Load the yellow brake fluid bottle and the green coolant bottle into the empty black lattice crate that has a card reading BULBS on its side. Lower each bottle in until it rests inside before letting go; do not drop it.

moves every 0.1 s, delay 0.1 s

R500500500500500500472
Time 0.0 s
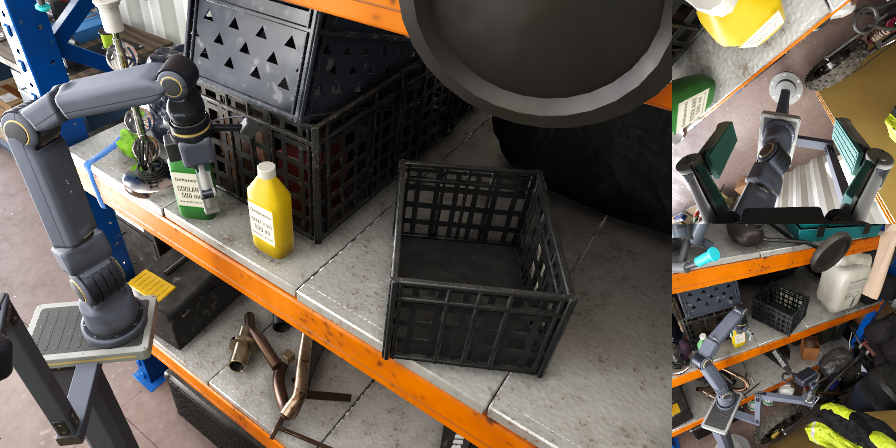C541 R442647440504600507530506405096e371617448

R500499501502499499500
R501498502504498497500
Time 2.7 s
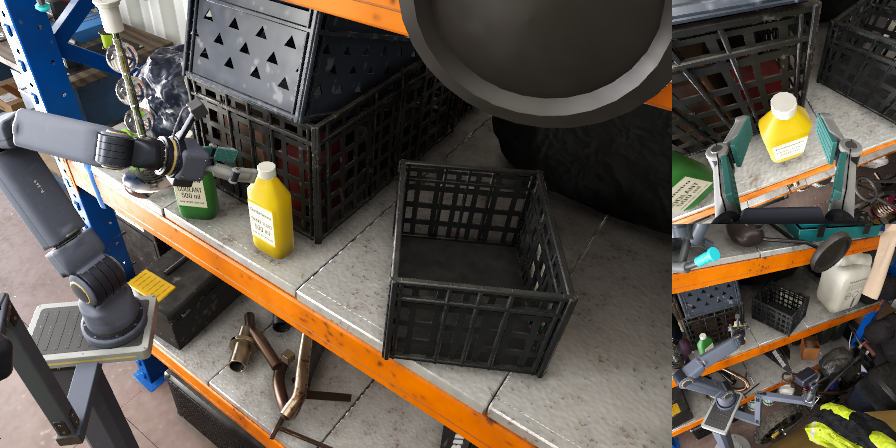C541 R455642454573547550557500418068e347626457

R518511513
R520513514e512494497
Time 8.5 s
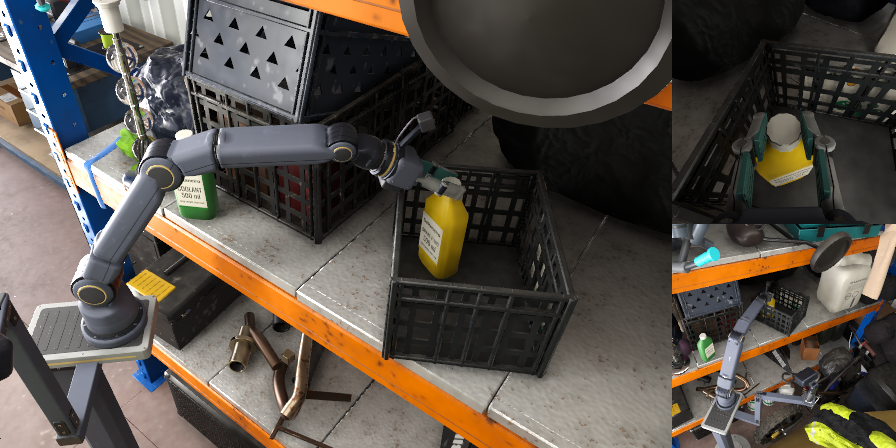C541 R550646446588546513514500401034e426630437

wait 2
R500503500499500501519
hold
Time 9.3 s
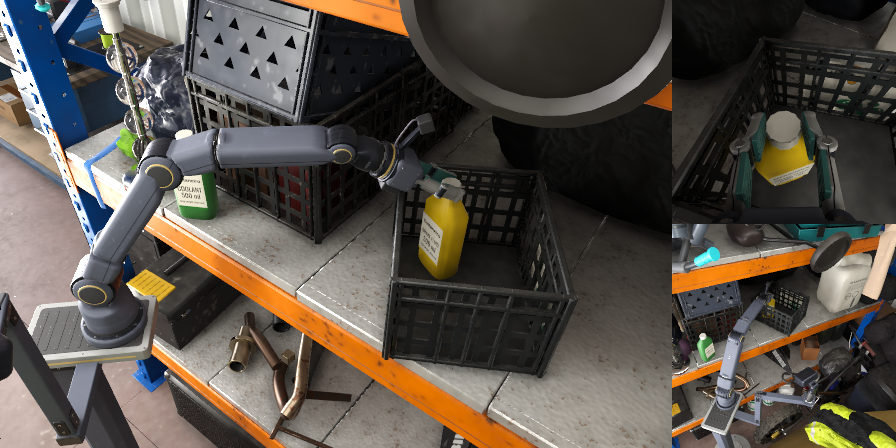C541 R550647446588546512514500401044e426630437

hold
hold
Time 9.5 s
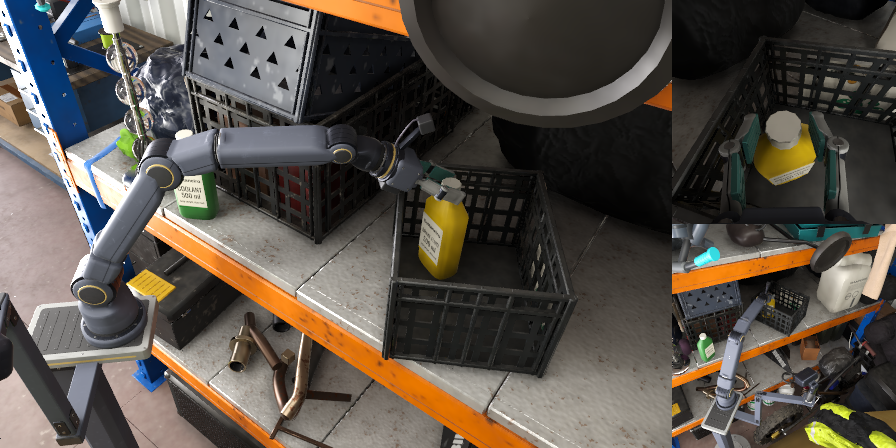C541 R550647446588546513514500401054e426630437

R497499499500500500515
R489495498
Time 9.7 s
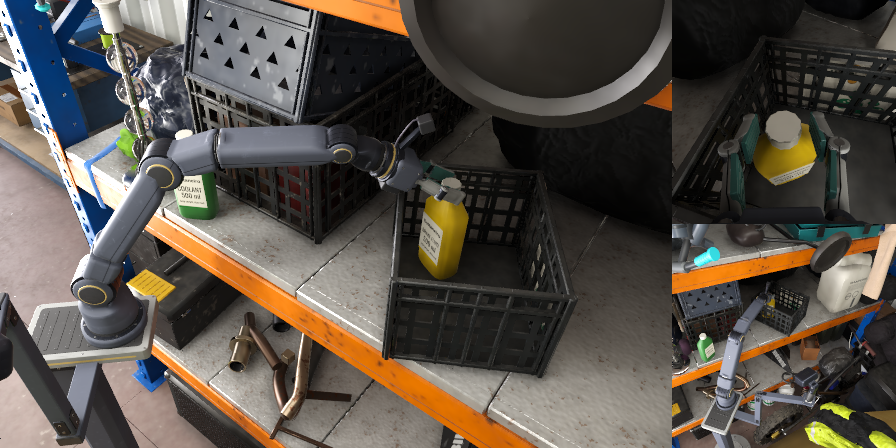C541 R550647446588547513514500401054e426630437

R480491497
R470488496500499500500
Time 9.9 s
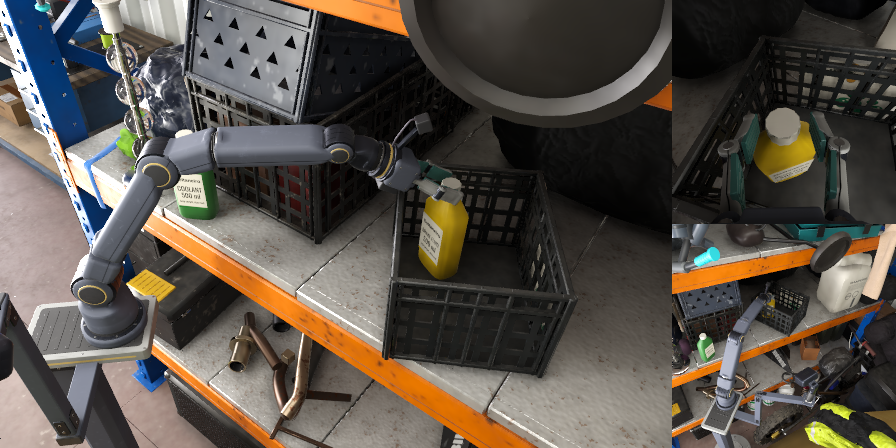C541 R548646446588546513514500401054e424628437

R462488495499498500500
R455489495499496500500
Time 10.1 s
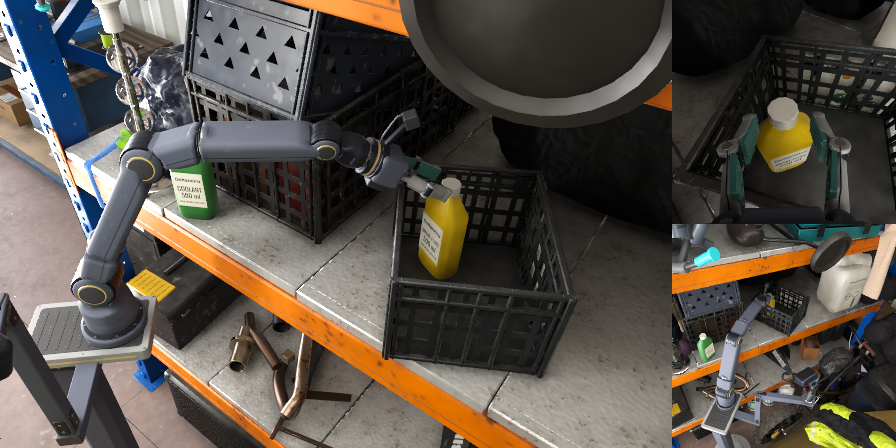C541 R542644445588546513515500401057e418625436

R451491495499495501500
R448492496499495501500
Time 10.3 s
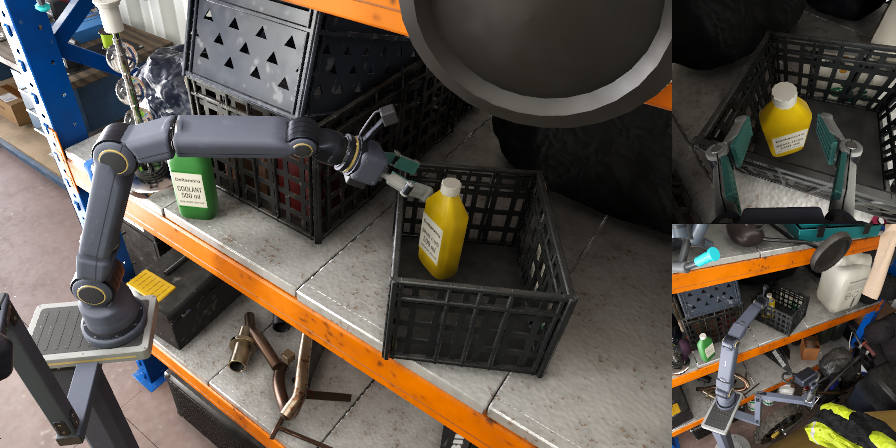C541 R532641444588546515517499401069e408620435

R447494498499494501500
R448496499499494501500
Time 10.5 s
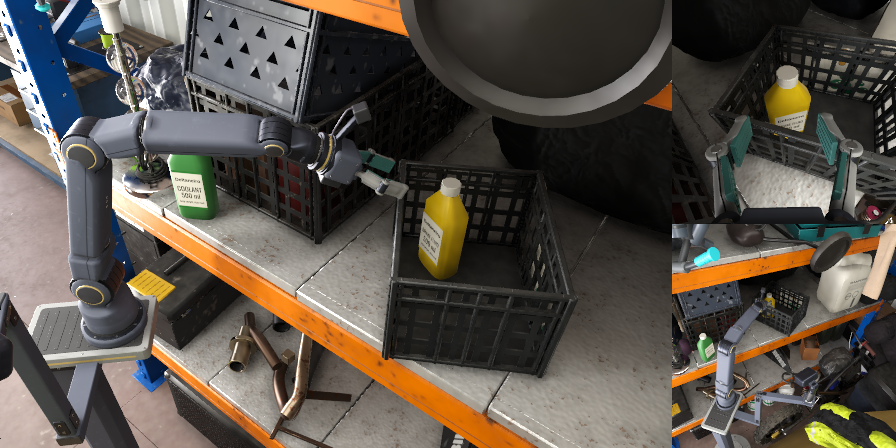C541 R521639442587546518521499402069e397617434

R448498501500494500500
R447498503500493500500
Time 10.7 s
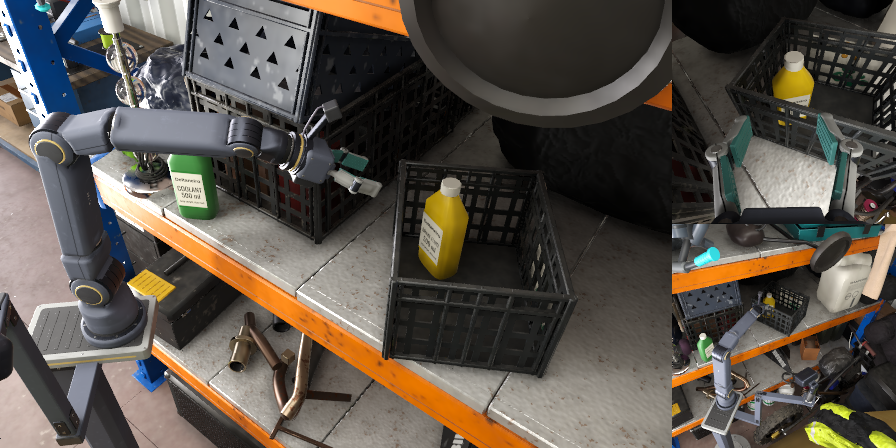C541 R509638442586546521525498403069e386616434

R448498505499493501500
R448499509499494501500
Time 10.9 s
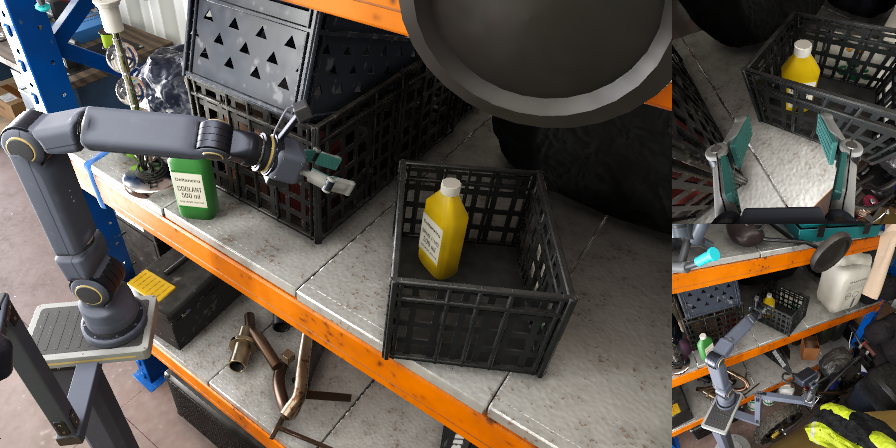C541 R497638442585546525530498405069e375616435

R448499511500494501500
R449499514500493501500
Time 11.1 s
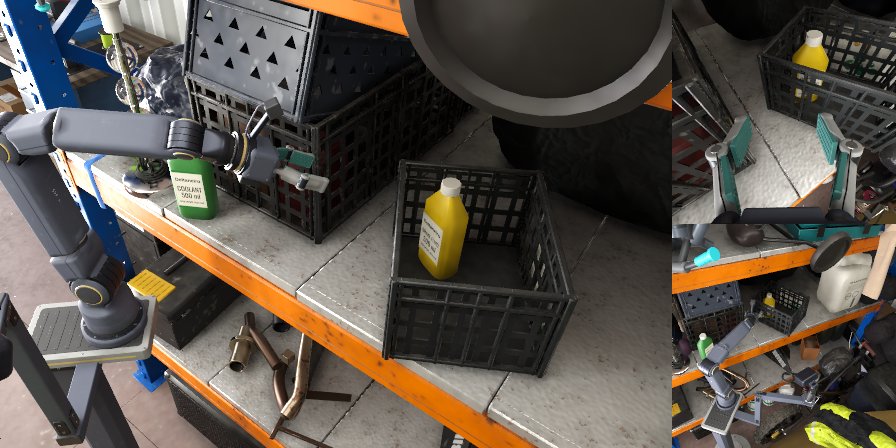C541 R486637444584546529534497406069e364617436

R450499516500493501500
R450500517500494501500
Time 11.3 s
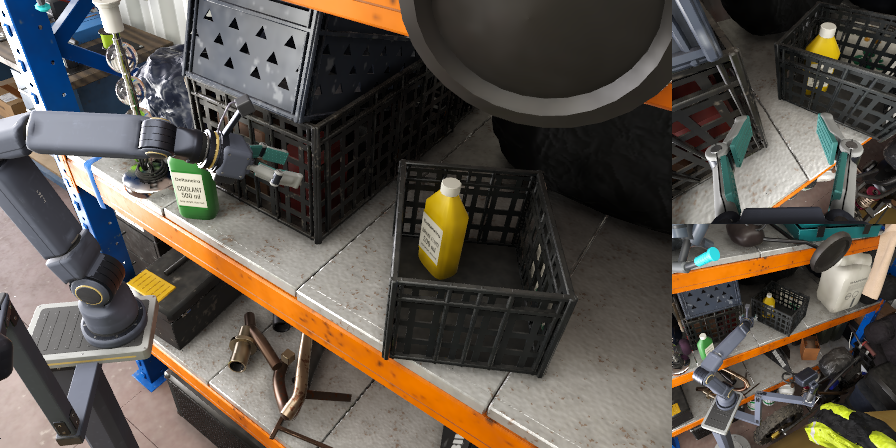C541 R474637447583546533538497408069e354620437

R450500519500494501500
R451500521500494501500
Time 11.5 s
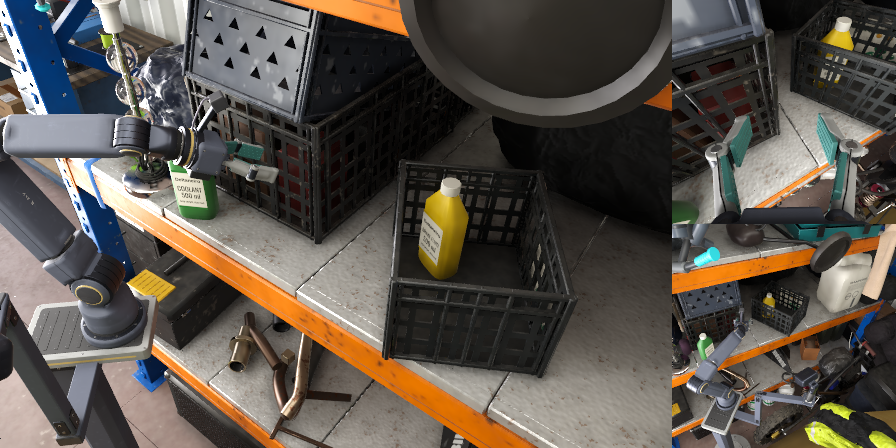C541 R460637451581546537543497410069e339627438

R452500522501494501500
R452500523501494501500
